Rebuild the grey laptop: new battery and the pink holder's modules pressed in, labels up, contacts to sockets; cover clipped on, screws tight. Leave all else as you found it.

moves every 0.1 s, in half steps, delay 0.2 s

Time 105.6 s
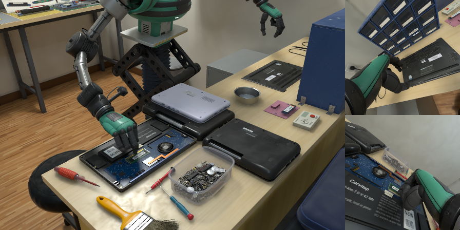C531 R469640429531590470565457437000t521544580i519539621m506544574r490540566l478539560e412595535 L610607605500600500417500556040t515480624i523426625m506426625r490460566l479461560e570542700

R500502500497500497500i499507503
Ri500502501
hold
Ri500501500
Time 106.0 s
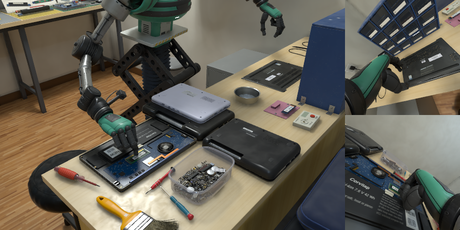C531 R469641429535587465562451439000t521544580i518546624m506544574r490540566l478539560e415599538 L610607605500600500417500556040t515480624i523426625m506426625r490460566l479461560e570542700

hold
R500502500
R500504500
hold
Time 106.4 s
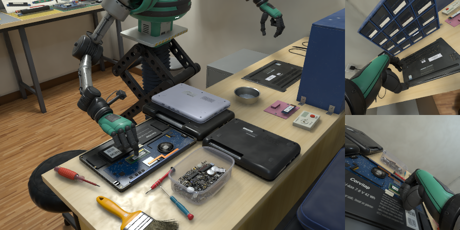C531 R469641429535587465562451439000t521544580i518547624m506544574r490540566l478539560e416599539 L610607605500600500417500556040t515480624i523426625m506426625r490460566l479461560e570542700

R500502500i499503501
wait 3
R501502498
R503500497
R504500495
R504502495
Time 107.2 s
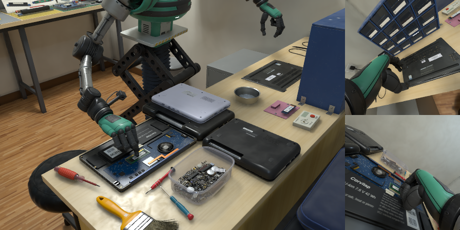C531 R469641429535587465562451439000t521544580i517549625m506544574r490540566l478539560e416599538 L610607605500600500417500556040t515480624i523426625m506426625r490460566l479461560e570542700

R503500497
R503500497i499500500
Ri500499500
hold
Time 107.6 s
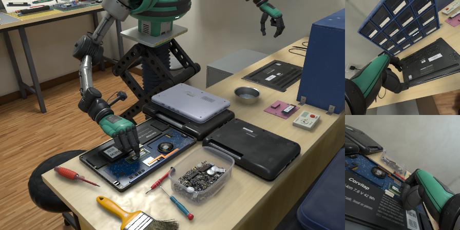C531 R469641428535587465562451439000t521544580i517550625m506544574r490540566l478539560e416599538 L610607605500600500417500556040t515480624i523426625m506426625r490460566l479461560e570542700

Ri500497499
Ri501496498
hold
hold
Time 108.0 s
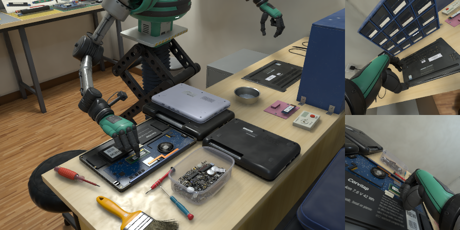C531 R470641428535587465562451439000t521544580i517548625m506544574r490540566l478539560e416599537 L610607605500600500417500556040t515480624i523426625m506426625r490460566l479461560e570542700

Ri500500499
hold
R498502499i499500500
R497502497i501493498
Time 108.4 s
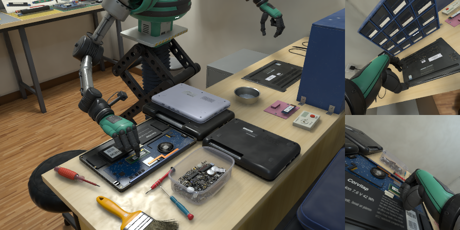C531 R470641428535587465562451439000t521544580i518547624m506544574r490540566l478539560e416599537 L610607605500600500417500556040t515480624i523426625m506426625r490460566l479461560e570542700

R494502498i501491497
R494502498i501494498
R496502499i501493497
Ri501492496
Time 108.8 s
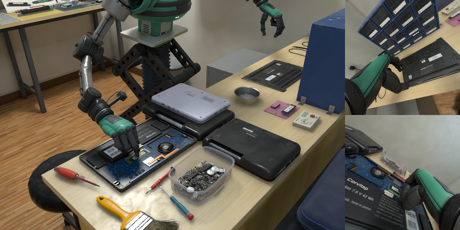C531 R469641428535587465562451439000t521544580i518545623m506544574r490540566l478539560e416599537 L610607605500600500417500556040t515480624i523426625m506426625r490460566l479461560e570542700

R498502499
Ri501493497
hold
hold
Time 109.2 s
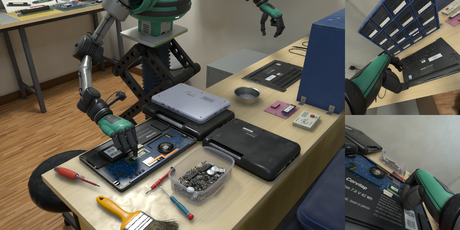C531 R469641428535587465562451439000t521544580i518541621m506544574r490540566l478539560e416599537 L610607605500600500417500556040t515480624i523426625m506426625r490460566l479461560e570542700

R500498500
R500492503497500497500
R502492507492500491500
R504496511486500486500i499503502
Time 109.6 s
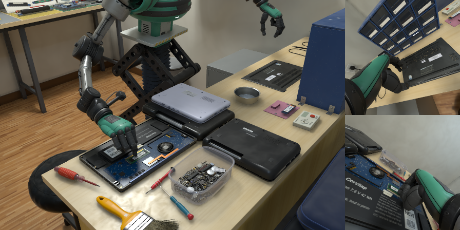C531 R469641428535587465562451439000t521544580i519539621m506544574r490540566l478539560e416599537 L610607605500600500417500556040t515480624i523426625m506426625r490460566l479461560e570542700

R506500512483500483500i499506503
R506504515482500481500i499506503
R504506511487500484500i499505502
R502506507492500491500
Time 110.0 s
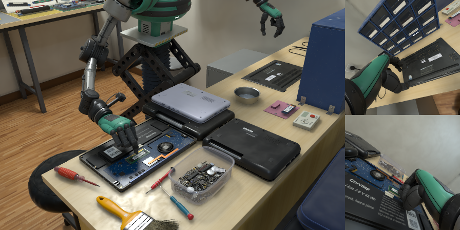C531 R470640429542580458557441444000t521544580i518542622m506544574r490540566l478539560e422604542 L610607605500600500417500556040t515480624i523426625m506426625r490460566l479461560e570542700

R500504503495500496500
Ri500501500
hold
hold
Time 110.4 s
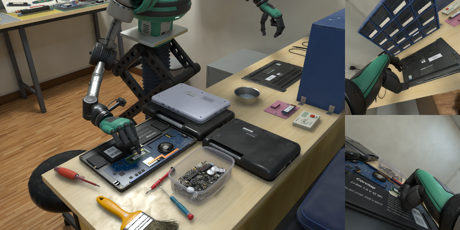C531 R471641431548574452552432448000t521544580i517547624m506544574r490540566l478539560e428609546 L610607605500600500417500556040t515480624i523426625m506426625r490460566l479461560e570542700

hold
R500502500i500502501
hold
R500502500
hold
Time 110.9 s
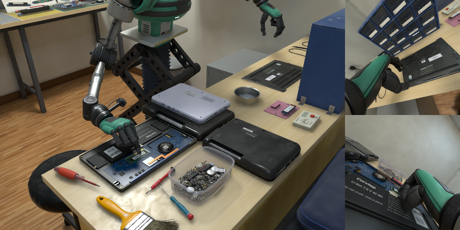C531 R471641431548574452552432448000t521544580i518545624m506544574r490540566l478539560e428609546 L610607605500600500417500556040t515480624i523426625m506426625r490460566l479461560e570542700

R500502500
hold
Ri499501500
hold
hold
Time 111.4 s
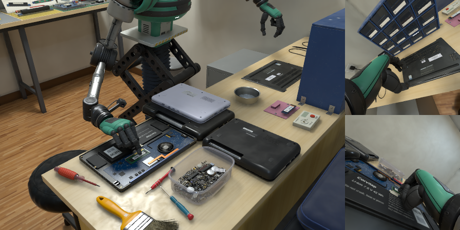C531 R471641431548574452552432448000t521544580i518547624m506544574r490540566l478539560e429609546 L610607605500600500417500556040t515480624i523426625m506426625r490460566l479461560e570542700

R501500498
R503500497
R503500497i499503501
R503500497
R503500497
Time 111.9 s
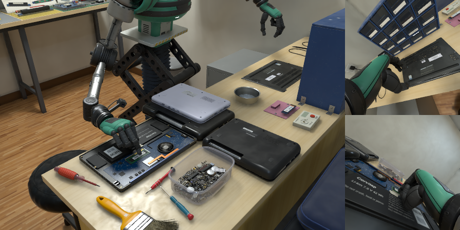C531 R471641431548574452552432448000t521544580i518546624m506544574r490540566l478539560e429609545 L610607605500600500417500556040t515480624i523426625m506426625r490460566l479461560e570542700

R504500495
Ri500499500
hold
hold
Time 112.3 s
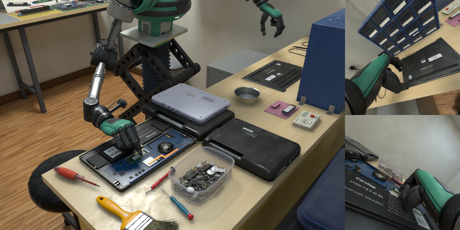C531 R472641430548574452552432448000t521544580i517549625m506544574r490540566l478539560e429609545 L610607605500600500417500556040t515480624i523426625m506426625r490460566l479461560e570542700

R500502500
hold
R500502500
R501502498
R504502498
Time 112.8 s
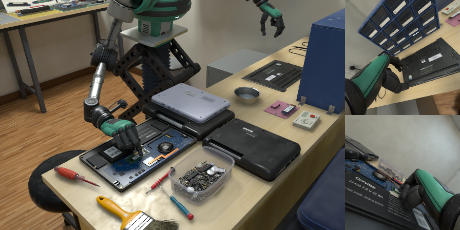C531 R472642430548574452552432448000t521544580i517548625m506544574r490540566l478539560e429609544 L610607605500600500417500556040t515480624i523426625m506426625r490460566l479461560e570542700

R504502498i500499500
R503502497i500499500
R504502495
hold
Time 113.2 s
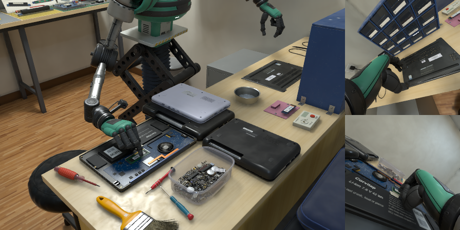C531 R472642430548573452552432448000t521544580i517548625m506544574r490540566l478539560e429609544 L610607605500600500417500556040t515480624i523426625m506426625r490460566l479461560e570542700

hold
hold
R500480500502500501500
R500460503505500504500
R503456505513500513500i500501500
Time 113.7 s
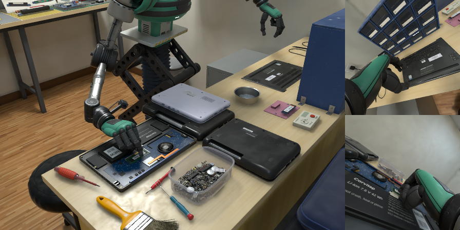C531 R472642429548573452552432448000t521544580i517546624m506544574r490540566l478539560e430609544 L610607605500600500417500556040t515480624i523426625m506426625r490460566l479461560e570542700

R508466509519500521500
R512474510524498524500
R514480511526498526500
R515482510526500526500e443430449
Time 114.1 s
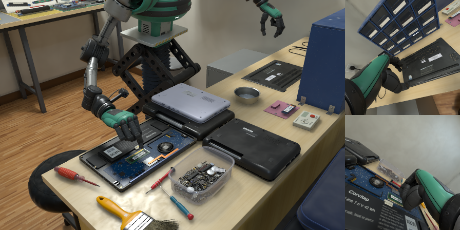C531 R473634430541581459558442443000t521544580i517547624m506544574r490540566l478539560e419602542 L610607605500600500417500556040t515480624i523426625m506426625r490460566l479461560e570542700

R515482510526500526500e462440449
R514482508527500524500e480452448
R512482507526500526500
R512482507527500527500
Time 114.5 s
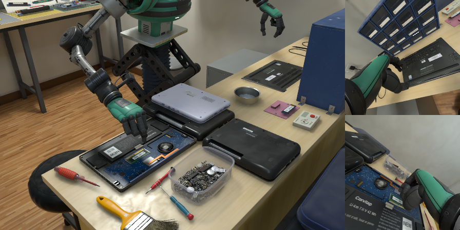C531 R475631433525594475567465435000t521544580i517548624m506544574r490540566l478539560e407588533 L610607605500600500417500556040t515480624i523426625m506426625r490460566l479461560e570542700

R511484506526500526500
R509486505519500521500
R506490505514500514500
R502494504508500509500
